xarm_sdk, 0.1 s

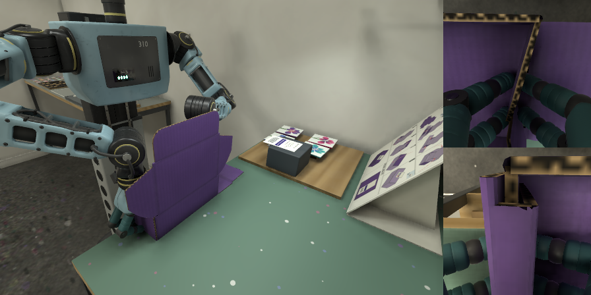R 412 -218 -9, -1 -1 -100, -2 100 -1, 4, tips 19 -11 106, 19 9 105, -19 9 105, -19 -11 107. L 412 -19 22, 0 -7 -100, -2 100 -7, 1, tips 17 8 130, 19 -10 131, -19 -10 131, -19 8 131. Base. Camera 803 -405 416, -55 70 -45, 77 63 3
right.set_servo_cartesian([412.4, -218.0, -8.6, -179.5, -0.4, -178.7])
right.set_gripper_position(29)
right.move_thumb(18.5, -10.9, 105.9)
right.move_index(18.6, 9.2, 105.3)
right.move_middle(-18.6, 8.8, 105.0)
right.move_ring(-18.6, -11.1, 106.7)
left.set_servo_cartesian([411.6, -19.1, 22.0, -176.1, 0.2, -179.1])
left.set_gripper_position(11)
left.move_thumb(17.5, 7.9, 130.0)
left.move_index(18.6, -9.7, 131.4)
left.move_middle(-18.6, -9.9, 131.0)
left.move_ring(-18.6, 8.1, 130.9)
base.move(0.0, 0.0, 0.0)

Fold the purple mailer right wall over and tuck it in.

right.set_servo_cartesian([412.1, -218.9, -15.3, -179.4, -0.8, -178.6])
right.set_gripper_position(0)
right.move_thumb(18.5, -5.4, 101.5)
right.move_index(18.6, -0.4, 97.9)
right.move_middle(-18.6, 0.6, 98.6)
right.move_ring(-18.6, 0.3, 97.3)
left.set_servo_cartesian([412.3, -19.4, 21.2, -176.1, 0.1, -179.1])
left.set_gripper_position(134)
left.move_thumb(18.4, 17.9, 130.5)
left.move_index(18.6, -18.4, 130.5)
left.move_middle(-18.6, -17.9, 130.4)
left.move_ring(-18.6, 18.6, 130.3)
